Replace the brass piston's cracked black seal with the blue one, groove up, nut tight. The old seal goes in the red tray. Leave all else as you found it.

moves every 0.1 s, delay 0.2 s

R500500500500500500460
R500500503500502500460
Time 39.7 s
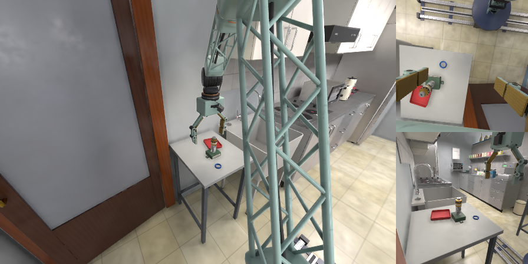C531 R518620432500600500416500446176e530464339

R502501507500506500460
R503502512500511500460
R505503516500515500460
R505504519500517500460
R505504521500518500460
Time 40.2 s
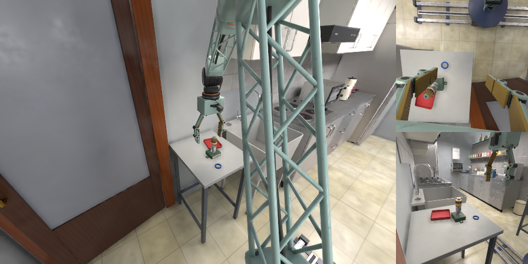C531 R519621436500600500410500456131e530465342

R505504521501518500460
R506504520501518500462
R506503520501518500500
R505503520501518500500
R505503520501518500500
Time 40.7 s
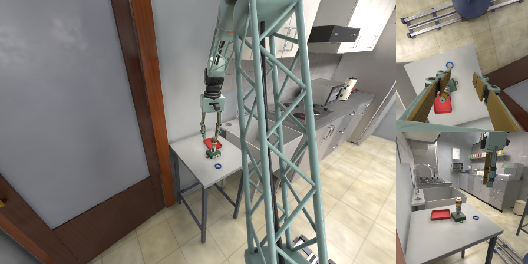C531 R522623447500600499401500489058e531470350

R506503520501518500500
R506504520501518500500
R505504520501518499500
R505504518501518499500
R505504518501518500500
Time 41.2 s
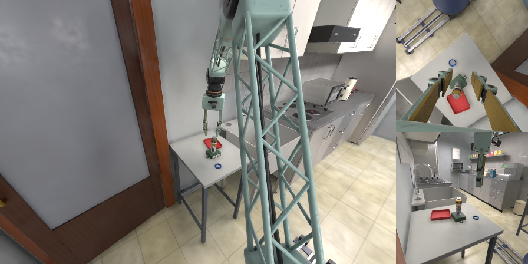C531 R524624458499600499403500524056e532476358

R505504518501518500500
R504504517501518500500
R503505516501518500500
R504504514501518500500
R504505515501518500500
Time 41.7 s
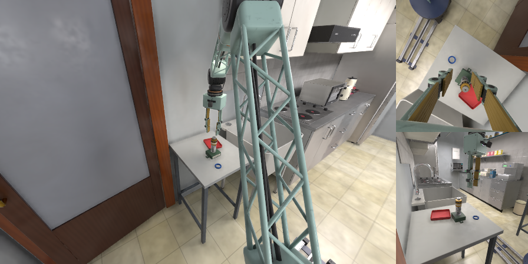C531 R527626467500600499417500556056e533481366

R504505515501518500500
R504504514501518500500
R503505512501518500500
R505508518501518500500
R507513526501517500500
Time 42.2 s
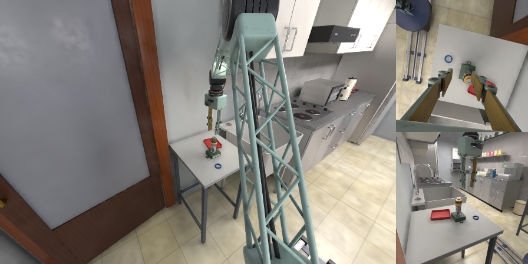C531 R529629475500600500441500581056e534486372

R508520528500517500500
R506521521500516500500
R503517513501513500500
R501512507502509500500
R500506504502504499500
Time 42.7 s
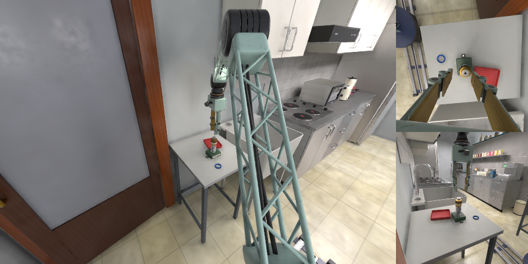C531 R532637487499600498469501595056e536497383

R500502501
R500501500501500500500
hold
R500499500
hold
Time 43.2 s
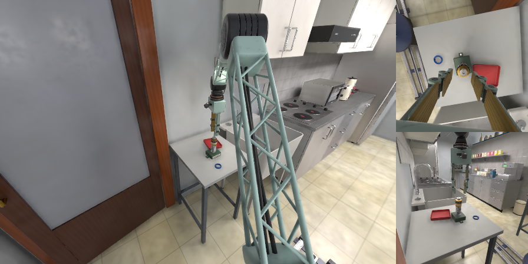C531 R533640488500600500475500597056e536498385

hold
R499500500
hold
hold
hold
R501509502500500500486
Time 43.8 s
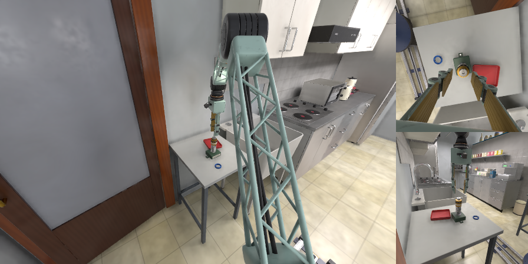C531 R532640488500600500475500597057e536498384

R501517503
R501523504
R500522503
R500518502
R500514500
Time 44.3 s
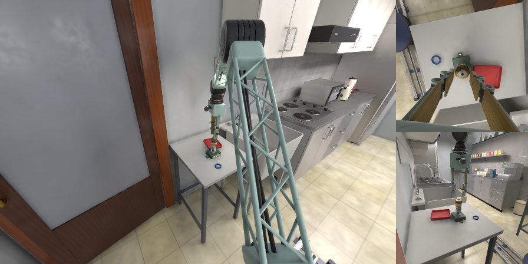C531 R533647490500600500475500597042e536502388

R500508500
hold
hold
hold
hold
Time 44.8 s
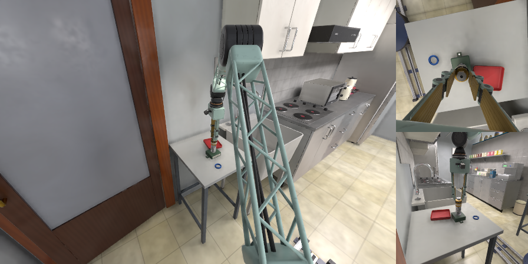C531 R533652490500600500475500597042e536505390

hold
R501500499
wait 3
R500500500500500500477
hold
hold
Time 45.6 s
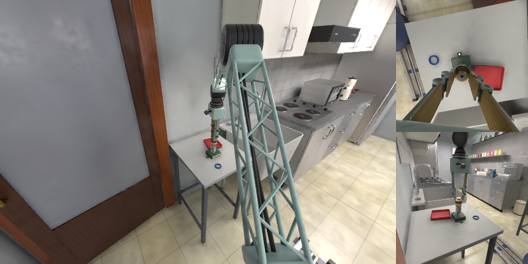C531 R533652490500600500475500597042e536504390

hold
hold
hold
R500500500500497500500
R500500500500483500490
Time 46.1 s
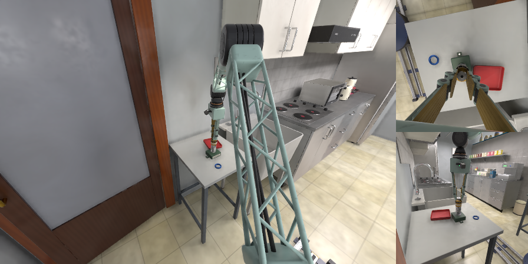C531 R533652490500600500475499597027e536504390

R500500500500468500500
R500499500500460500500
R500499500500459499500
R500499500500459499500
R500499500500459500500
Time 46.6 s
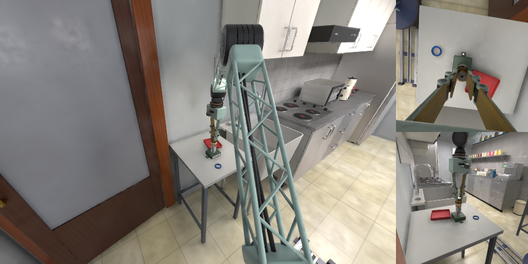C531 R533652490499600500439499579027e536504390

R500499500499459500500
R500499500500459500500
R500499500500459500500
R500499500500459499500
R500499500500459500500
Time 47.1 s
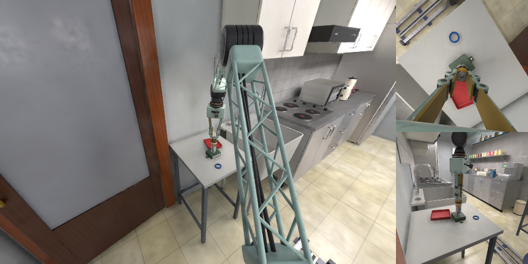C531 R533652490500600500401500513027e536505390

R500499500501460500500
R500499500501460500500
R500499500500459500500
R500499500500459499500
R500499500500459499500
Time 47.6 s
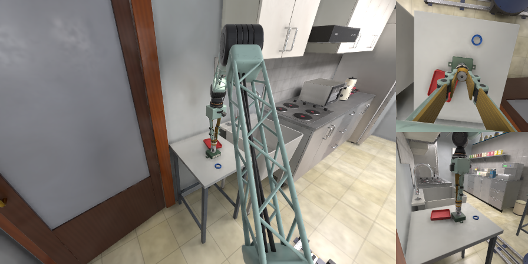C531 R533652490499600500420500440027e536504390

R500499500500459500500
R501499500500459500500
R501499500500459500500
R500499500500459500500
R500499500500459500500
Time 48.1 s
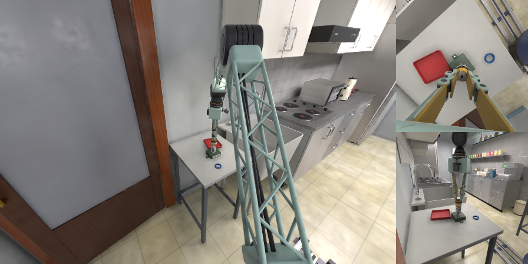C531 R533652490500600500485500401026e536504390

R500499500500459500500
R501499500500459500500
R501499500500459500500
R501499500500459500500
R500499500500459500500
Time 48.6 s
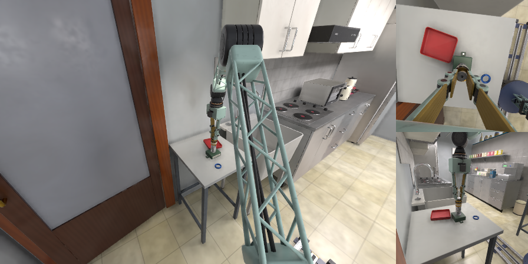C531 R533652490500600500559500419026e536504390

R500499500500459500500
R500499500500469500500
R501499500500485500500
hold
hold
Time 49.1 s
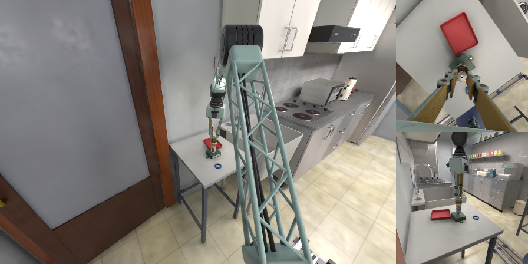C531 R533652490500600500598500478026e536505390

R500499500500501500510
hold
hold
hold
R500501500500503500500
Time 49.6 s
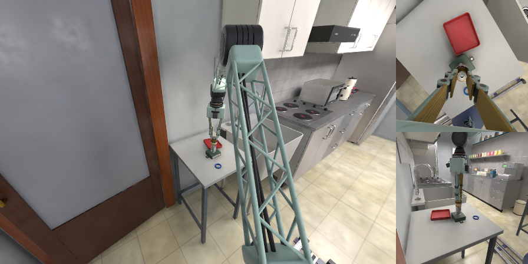C531 R533652490500600500598500481031e536504390

R500501500500517500500
R500500500500532500500
R500500500500540500500
R500500500500541500500
R500500500500541500500
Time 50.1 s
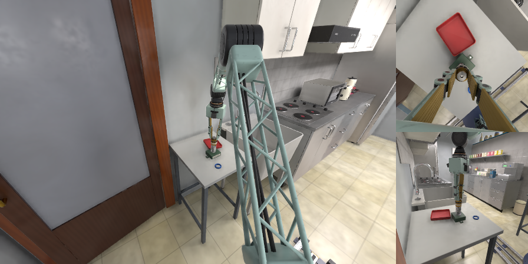C531 R533652490500600500590500457037e536504390

R500500500500541500500
R500500500500541500500
R500500500500541500500
R500500500500541500500
R500500500500541500500
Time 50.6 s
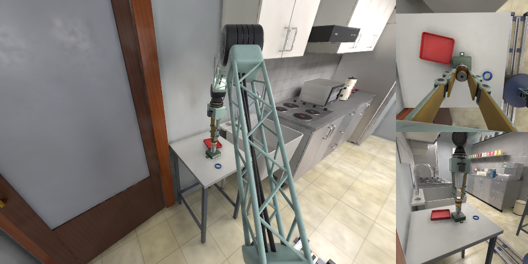C531 R533652490500600500535500406037e536504390

R500500500500540500500
R500500500500540500500
R500500500500541500500
R500500500500541500500
R500500500500541500500
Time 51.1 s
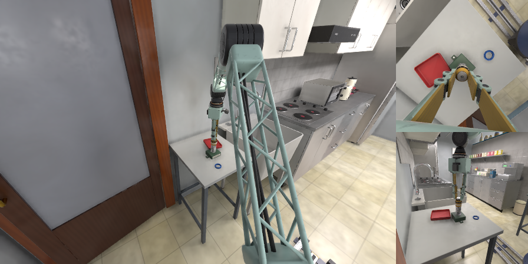C531 R533652490500600500459500409037e536504390

R500500500500541500500
R500500500499540500500
R500500500500540500500
R500500500500541500500
R499500499500541500500
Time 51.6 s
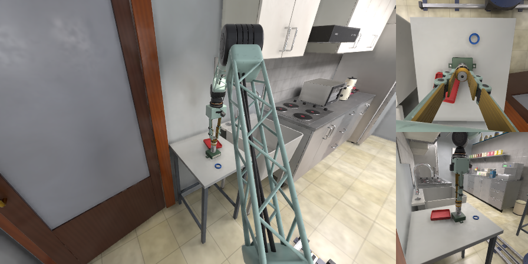C531 R533652490500600500407500463037e536504390

R500500500500541500500
R500500500500541500500
R500500500500541501500
R500500500500541501500
R500500500500540500500
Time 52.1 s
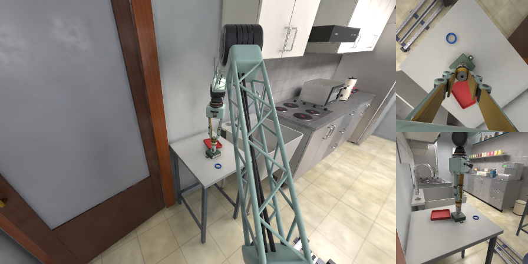C531 R533652490500600500408500539037e536504390

R500500500500540500500
R500500500500541500500
R500500500500541500500
R500500500500540500500
R500500500500541500500
